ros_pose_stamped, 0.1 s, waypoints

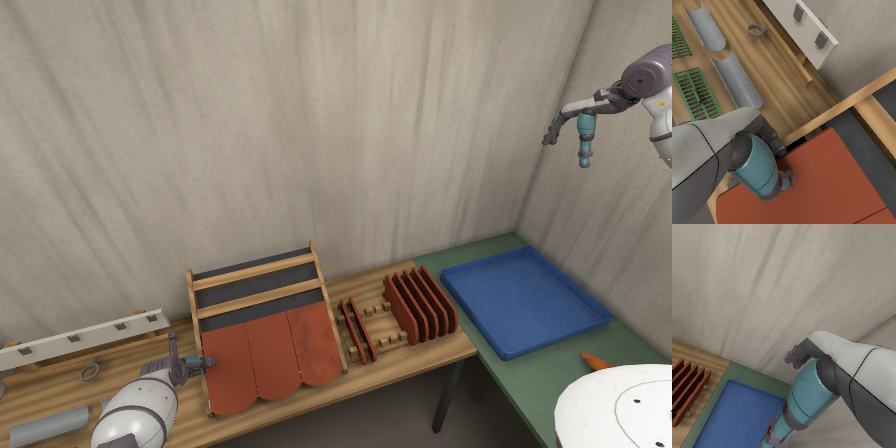R 722 -381 763, 0 0 -100, 100 0 0, 119, tips 21 -14 152, 30 130 154, 6 130 155. L 623 731 151, 45 -59 -66, -18 -79 58, 18, tips 22 -39 152, 26 -78 155, 6 -77 156. Base. Camera -31 324 1182, 79 -7 -61, -13 -99 -5
right_pose: {position: {x: 0.7220, y: -0.3810, z: 0.7630}, orientation: {x: -0.706, y: -0.708, z: 0.001, w: 0.000}}
right_gripper: {position: 0.1190}
right_thumb: {thumb_x: 0.0213, thumb_y: -0.0136, thumb_z: 0.1519}
right_index: {index_x: 0.0300, index_y: 0.1296, index_z: 0.1536}
right_middle: {middle_x: 0.0057, middle_y: 0.1303, middle_z: 0.1545}
left_pose: {position: {x: 0.6227, y: 0.7312, z: 0.1515}, orientation: {x: 0.912, y: -0.010, z: 0.253, w: 0.323}}
left_gripper: {position: 0.0180}
left_thumb: {thumb_x: 0.0221, thumb_y: -0.0389, thumb_z: 0.1516}
left_index: {index_x: 0.0262, index_y: -0.0780, index_z: 0.1552}
left_middle: {middle_x: 0.0063, middle_y: -0.0767, middle_z: 0.1562}
base: {forward: 0.0000, left: 0.0000, turn_left: 0.000}

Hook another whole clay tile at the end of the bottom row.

right_pose: {position: {x: 0.7214, y: -0.3820, z: 0.7639}, orientation: {x: -0.707, y: -0.707, z: 0.000, w: 0.000}}
left_pose: {position: {x: 0.6239, y: 0.7573, z: 0.1615}, orientation: {x: 0.928, y: 0.007, z: 0.257, w: 0.269}}
left_gripper: {position: 0.0368}
left_thumb: {thumb_x: 0.0219, thumb_y: -0.0309, thumb_z: 0.1533}
left_index: {index_x: 0.0298, index_y: -0.0866, index_z: 0.1538}
left_middle: {middle_x: 0.0063, middle_y: -0.0877, middle_z: 0.1532}
base: {forward: 0.0000, left: 0.0005, turn_left: 0.000}
